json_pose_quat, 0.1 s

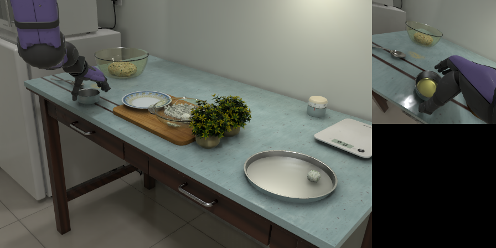R 456 -393 802, 35 -9 -93, 6 -99 12, 93, tips 15 -10 122, 21 103 119, 4 105 123, -13 105 119, -28 102 98. Base. Camera -655 322 1272, 61 -68 -42, -73 -68 3
{"arm": {"position": [0.456, -0.393, 0.802], "rotation": [0.052, 0.982, 0.038, 0.177], "gripper": 0.093, "thumb": [0.015, -0.010, 0.122], "index": [0.021, 0.103, 0.119], "middle": [0.004, 0.105, 0.123], "ring": [-0.013, 0.105, 0.119], "little": [-0.028, 0.102, 0.098]}, "base": [0.000, 0.000, 0.000]}

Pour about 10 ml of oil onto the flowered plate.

{"arm": {"position": [0.462, -0.394, 0.787]}}
